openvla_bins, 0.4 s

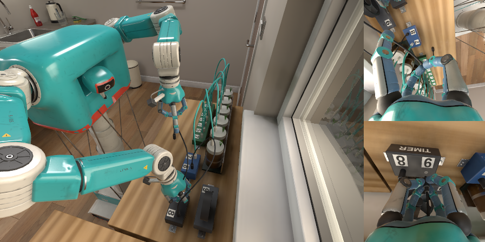R 2 261 617, 34 74 59, 78 -56 26, 5, tips 0 -8 122, 14 0 122, 0 11 122, -7 0 121. L -29 -17 631, 5 77 64, -98 15 -9, 0, tips 0 6 111, 75 0 122, 0 -6 111, -76 0 122. Base. Camera 672, -4 -75 -66

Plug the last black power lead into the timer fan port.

128 134 134 130 127 129 0 128 128 128 128 128 128 128 128 128 127 129 129 128 128 128 128 128 128 0 128 128 128 128 128 128 128 128 128 128 128 128 128 128 128
